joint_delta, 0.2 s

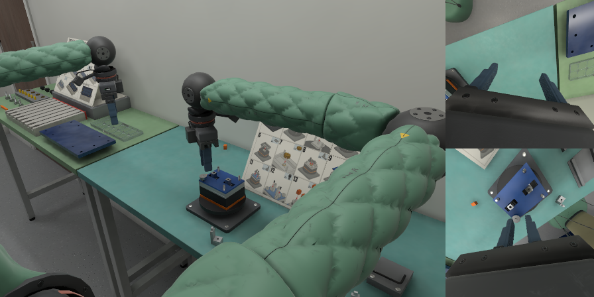R joints 93 23 -91 103 -88 90 124, 714 71 1006, 1 0 -100, -69 -72 0, 24. L joints 104 63 -99 98 96 -92 -10, 784 460 1064, 0 0 -100, 71 71 0, 88. Torso joints 641. Camera 6 -388 1487, 77 44 -46, 47 -88 -5

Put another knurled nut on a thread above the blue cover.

R499536504523500504352510 L500499500499500500500500
